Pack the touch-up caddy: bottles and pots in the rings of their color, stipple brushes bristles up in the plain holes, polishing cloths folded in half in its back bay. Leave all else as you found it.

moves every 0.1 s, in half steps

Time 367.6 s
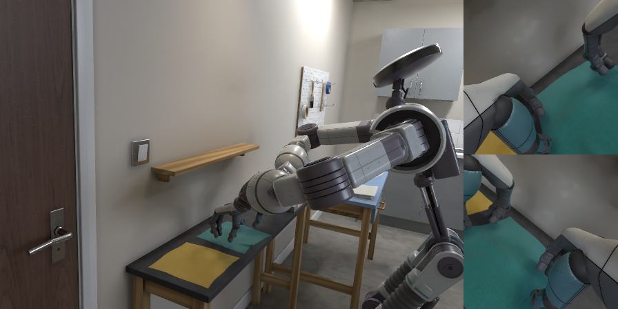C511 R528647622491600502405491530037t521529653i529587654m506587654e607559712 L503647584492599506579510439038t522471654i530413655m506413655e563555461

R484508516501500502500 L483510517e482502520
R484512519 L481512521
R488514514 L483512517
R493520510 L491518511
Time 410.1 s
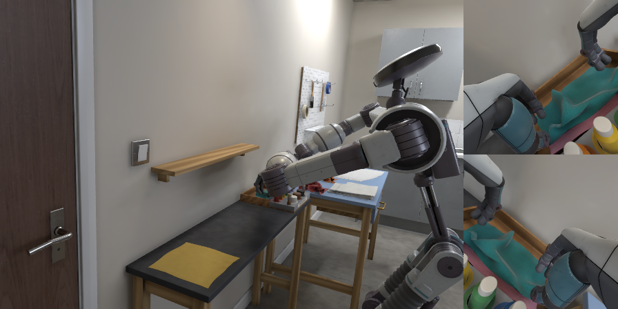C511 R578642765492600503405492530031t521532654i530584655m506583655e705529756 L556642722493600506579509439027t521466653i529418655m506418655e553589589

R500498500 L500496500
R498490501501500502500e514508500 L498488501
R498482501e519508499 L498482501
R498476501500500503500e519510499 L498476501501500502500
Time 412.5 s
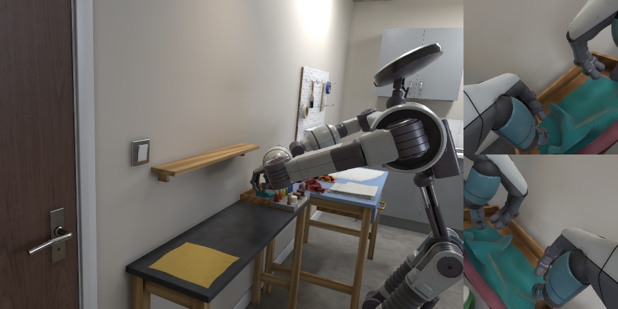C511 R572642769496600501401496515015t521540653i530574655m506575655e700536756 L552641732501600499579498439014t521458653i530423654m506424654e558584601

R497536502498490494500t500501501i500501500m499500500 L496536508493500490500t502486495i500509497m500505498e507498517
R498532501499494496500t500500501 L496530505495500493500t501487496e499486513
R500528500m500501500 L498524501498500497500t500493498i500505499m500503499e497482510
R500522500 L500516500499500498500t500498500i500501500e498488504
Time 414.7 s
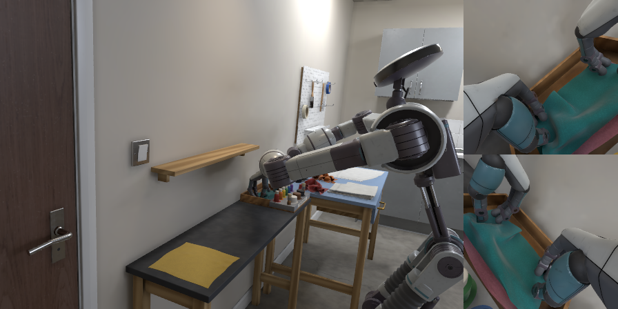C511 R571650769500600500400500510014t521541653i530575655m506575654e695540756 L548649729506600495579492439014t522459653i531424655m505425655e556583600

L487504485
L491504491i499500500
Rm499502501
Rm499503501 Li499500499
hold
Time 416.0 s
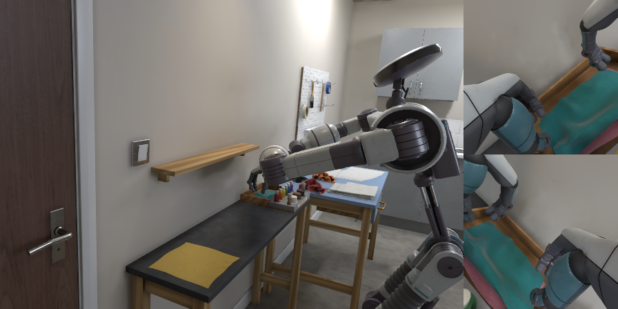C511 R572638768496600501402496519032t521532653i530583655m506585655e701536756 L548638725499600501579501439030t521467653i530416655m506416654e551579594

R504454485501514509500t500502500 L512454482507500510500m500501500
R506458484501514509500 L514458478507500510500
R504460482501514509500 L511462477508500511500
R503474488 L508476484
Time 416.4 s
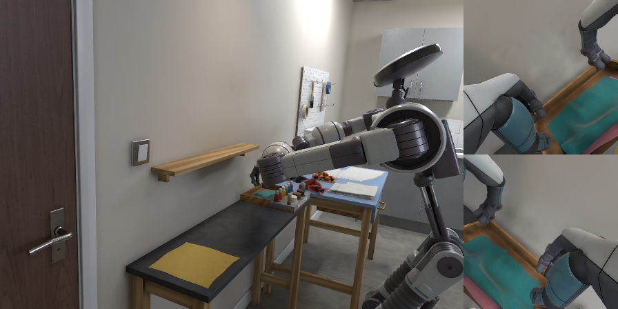C511 R572629765490599503405490529030t521533653i530583654m506583655e709536756 L550629721492599507579511439030t521467653i530417655m506417654e548577589

R501492494501502502500
hold
hold
hold
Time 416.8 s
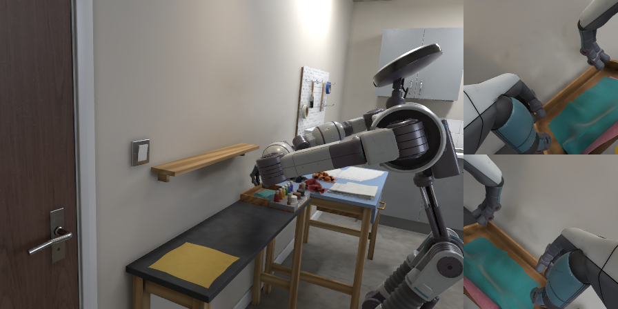C511 R572629765490599503405489528030t521533653i530583654m506583655e710536756 L550629721492599506579511439030t521467653i530417655m506417654e547577588

R500498497
R500496493e496494501 L500496493
R497494485e496494501 L497494485e491494487
R493492473501502502500e497498500 L491492474501500502500e487492475
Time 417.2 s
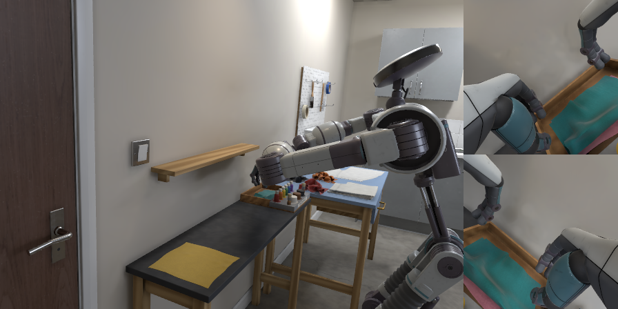C511 R572628763490599503405489529030t521533653i530583654m506583655e709535756 L550628719491599506579511439030t521467653i530417655m506417654e546577587

R489488464 L489486464e484492464
R488488452 L485488452e481496452
R484488443500502500500 L483488446e479496446
R479490439 L480490441500500500500e480494441
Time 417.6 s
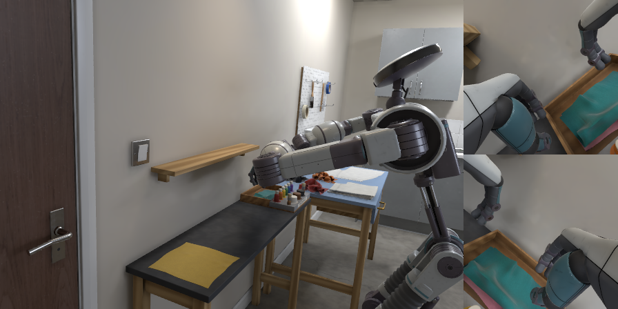C511 R569626753489599504405488530030t521533653i530583654m506583655e708535756 L547626709490599507579512439030t521467653i530417655m506417654e542576578

R476494439 L479494439e480496438
R476498439 L476498439e484496436
R475502437 L472502436e485498434
R469500429 L469502429e485494424
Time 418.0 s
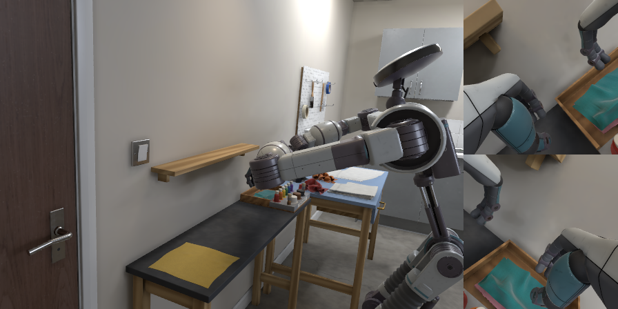C511 R563625740489599504405488530030t521533653i530583654m506583655e701535756 L541625696490599507579512439030t521467653i530417655m506417654e539575565

R466506418 L466506418e487496416
R461504407 L461502407499500498500e488492403
R456502401499500498500 L456502401e490490397
R455502395 L455504395e495488390
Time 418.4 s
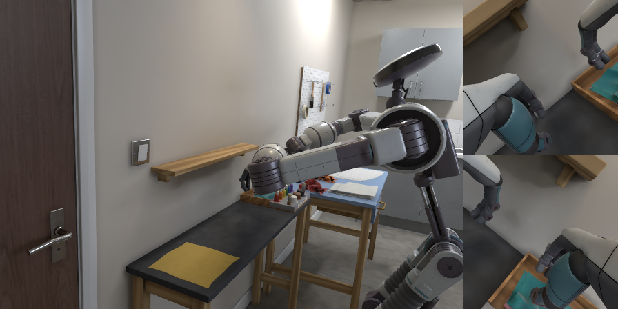C511 R555626721489599503405489530030t521533653i530583654m506583655e688537756 L533626677491599507579512439030t521467653i530417655m506417654e536573545

R455504395 L455504395499500498500e500486390
R456504394 L456504394e506484388
R456504394499500498500 L456506394498500497500e510482390
R455502395 L456504394e515478391
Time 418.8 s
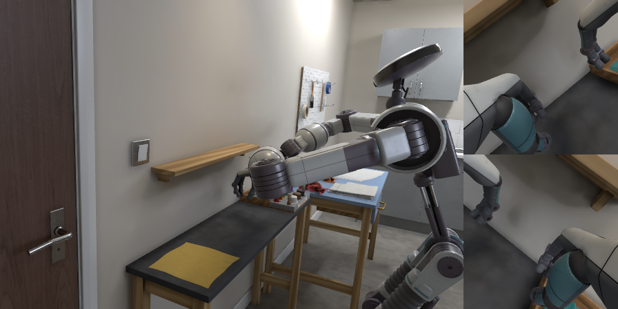C511 R545626699490599503405490531030t521533653i530583654m506583655e669539753 L523627655492599506579510439030t521467653i530417655m506417654e537570522

R455504395500500497500 L453504393e521478394
R455504395 L455504395e525476397
R456504394 L455504395499500498500e528474399
R456504394 L456502394499500498500e532472404
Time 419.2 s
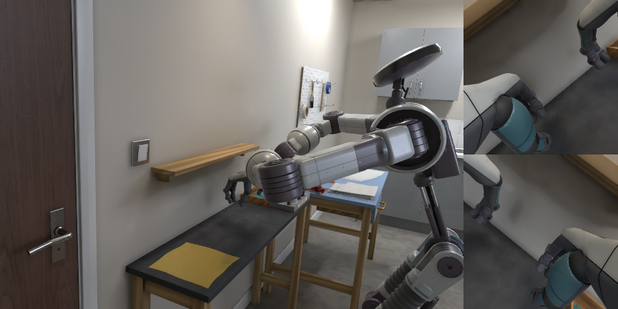C511 R536627677491600503405491531030t521533653i530583654m506583655e649542746 L514627633492600506579510439030t521467653i530417655m506417654e541565500

R456504394 L456502394e536472406
R455504395499498498500 L455502395499500498500e539472411
R455502395 L455502395e542470414
R455502395 L455502395e544468420
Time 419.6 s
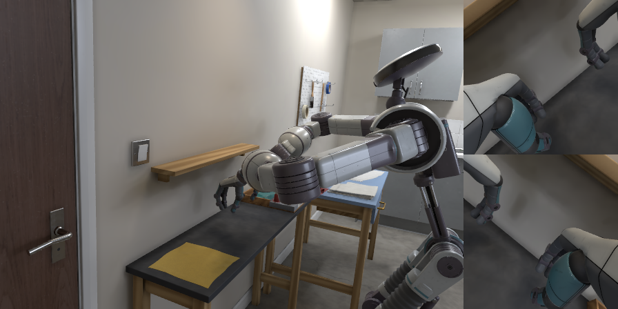C511 R526628655492600502405492530030t521533653i530583654m506583655e629544734 L504628611493600505579509439030t521467653i530417655m506417654e549559481

R457506395 L456506394499500498500e544470424
R458502403500500500500 L458502400e543470433
R461502407 L461504407499498498500
R465502420e439508435 L465502420
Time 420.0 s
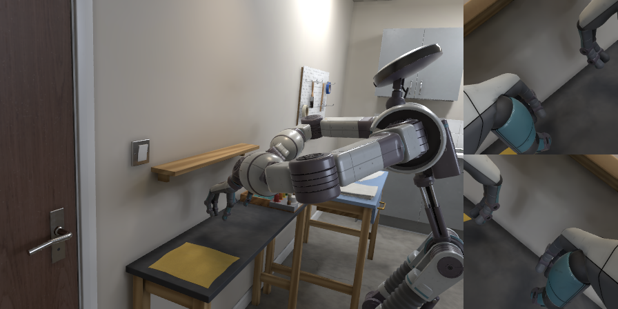C511 R517629635493600502405492530030t521533653i530583654m506583655e613547720 L496629591494600505579508439030t521467653i530417655m506417654e558554467

R471504428500500500500e447506439 L469504429499500498500
R472504434e455508444 L471504432
R472506434500500500500e458510444 L472506434
R472510437499500498500e462512443 L474508435
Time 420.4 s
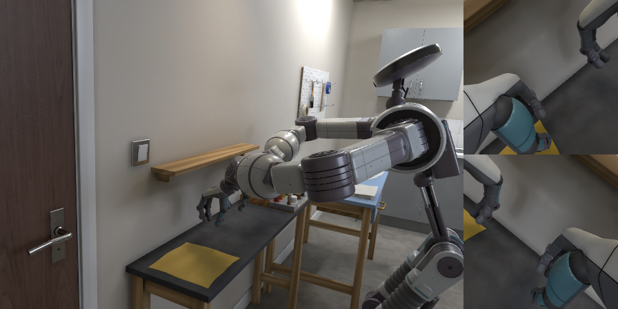C511 R511630621493600502405493530030t521533653i530583654m506583655e602549708 L489630577494600504579507439030t521467653i530417655m506417654e564550460

R474512435e464516442 L474512435499500498500
R472512434e464516440 L471514432
R472518429500500500500e462518433 L472520429499500498500
R466520421499500498500e460520423 L469520419499500498500
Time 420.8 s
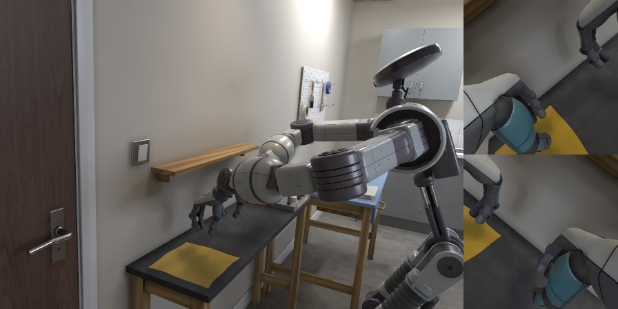C511 R505633607495600502405495531030t521533653i530583654m506583655e595552695 L484633563495600503579506439030t521467653i530417655m506417654e569548454

R462522409e460522413 L465522410498500497500
R461526400499500498500e463532403 L461526400
R460524399e475562400 L458524400499498498500
R460522403500500500500e490594404 L461524405499498498500
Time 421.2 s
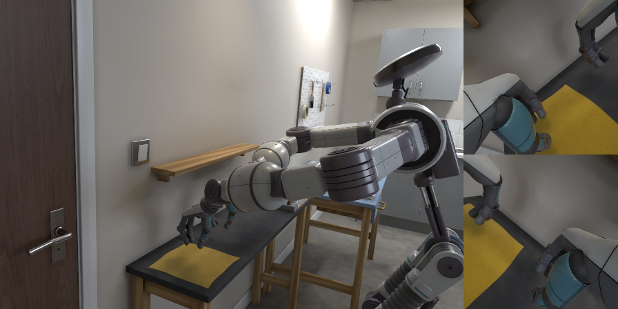C511 R497638587497600501405497531030t521533653i530583654m506583655e587559676 L475638543497600502579504439030t521467653i530417655m506417654e573546450

R465522412500500500500e500602407 L466522414499500498500
R468522427500500500500e498568415 L471520425499500498500
R473516438500500500500 L474514435499500498500
R478512449 L480512448
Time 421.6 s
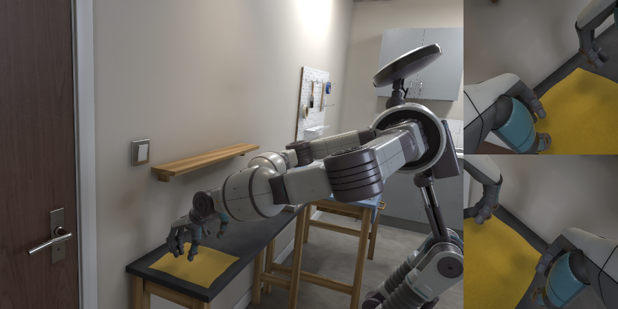C511 R491642572499600501405499531030t521533653i530583654m506583655e586573658 L469642528499600502579502439030t521467653i530417655m506417654e575545448

R484512460 L485512459497500500500
R487508475 L489508471
R493504483 L493504483
L497502492
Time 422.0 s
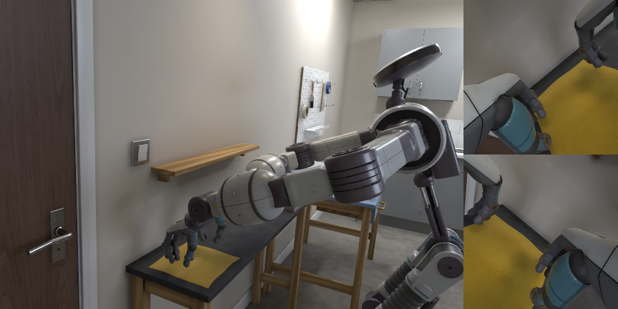C511 R488643566499600501405498531030t521533653i530583654m506583655e585574650 L467643523499600501579502439030t521467653i530417655m506417654e576546448

L499500498
hold
R500500500
R500502500 L500502500
R500510500 L501510502
